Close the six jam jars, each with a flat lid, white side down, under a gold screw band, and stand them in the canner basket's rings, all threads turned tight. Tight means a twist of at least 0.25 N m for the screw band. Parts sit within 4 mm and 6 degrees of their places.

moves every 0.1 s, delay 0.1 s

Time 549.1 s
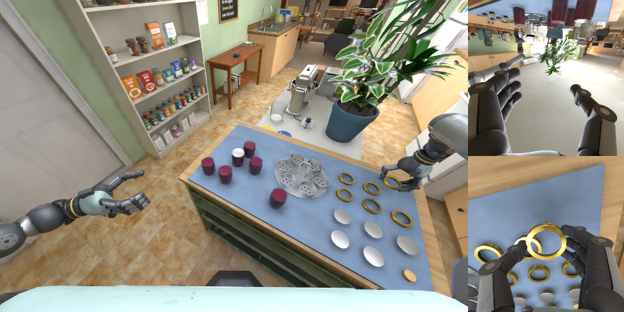C548 R679643344500600501578501437060t500461644i523532646m500539647r477532646e627550291 L431601316592500540460500592083t500551645i523450647m500450647r477450647e359560214

hold
hold
hold
hold
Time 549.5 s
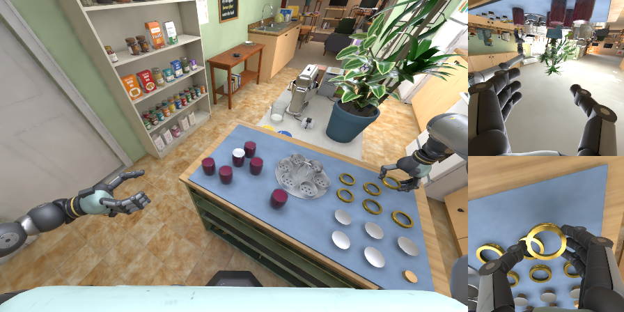C548 R679643344500600500578500437060t500461644i523532646m500539647r477532646e628550290 L431602316592500540460500592083t500551645i523450647m500450647r477450647e360559214

hold
R498493499500499500500
R495485500500497500500
R486476502500494500500
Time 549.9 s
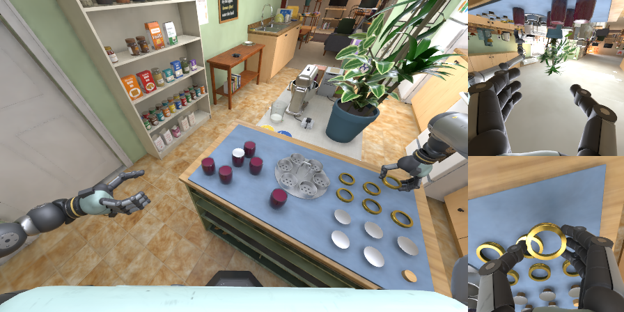C548 R678640344500600500579500439060t500461644i523532646m500539647r477532646e629548289 L431602316592500540460500592083t500551645i523450647m500450647r477450647e360559214

R474470504500492500500
R463471506500490500500
R454477508500489500500
R450483509500489500500
